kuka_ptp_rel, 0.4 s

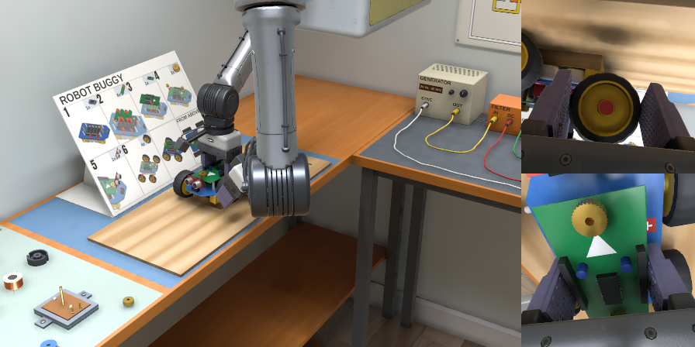R joints 55 13 -116 89 51 -61 -167, 339 -14 926, 0 0 -100, 99 -14 0, 63. L joints -16 19 -52 105 -34 -56 58, 245 55 925, 61 -10 -78, 15 99 0, 63. Torso joints 639. Base. Camera -602 1199 1672, 51 -74 -44, -83 -56 -1

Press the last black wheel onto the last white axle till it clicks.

R: GRIP(47.7)
L: PTP_REL {A1 1.22, A2 -2.31, A3 0.89, A4 -7.52, A5 -1.91, A6 4.56, A7 2.80}
L: GRIP(50.6)
